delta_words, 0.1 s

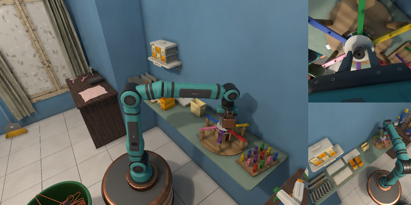R 362 737 818, -1 100 0, 97 1 -24, 41. Base. Camera 1718, -6 55 84, 99 11 0

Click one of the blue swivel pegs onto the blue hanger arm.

R up 3 away 1 B500500500
